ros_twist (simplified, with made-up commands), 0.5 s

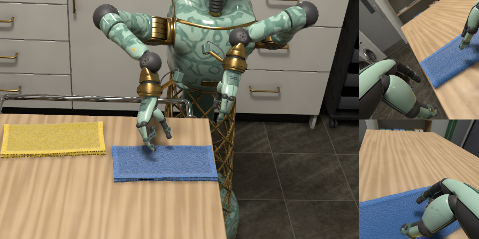R 528 -176 917, 32 48 -82, 74 -66 -11, 30, tips 13 9 105, 13 67 106, 5 37 63. L 437 -24 945, 4 -25 -97, -100 -6 -3, 33, tips 13 -8 105, 13 -71 106, 6 -36 63. Camera 1692 -258 1869, -79 9 -60, 5 100 7

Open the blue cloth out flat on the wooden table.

right_twist: {linear: {x: 0.078, y: -0.108, z: 0.001}, angular: {x: -0.21, y: -0.14, z: 0.60}}
right_gripper: {position: 0.021}
right_thumb: {thumb_x: 0.000, thumb_y: 0.006, thumb_z: -0.001}
right_index: {index_x: 0.000, index_y: -0.008, index_z: -0.001}
right_middle: {middle_x: 0.000, middle_y: 0.000, middle_z: 0.000}
left_twist: {linear: {x: 0.195, y: -0.062, z: -0.037}, angular: {x: -0.62, y: -0.11, z: 0.12}}
left_gripper: {position: 0.022}
left_thumb: {thumb_x: 0.000, thumb_y: -0.001, thumb_z: -0.001}
left_index: {index_x: 0.000, index_y: 0.008, index_z: -0.001}
left_middle: {middle_x: 0.000, middle_y: 0.000, middle_z: -0.002}
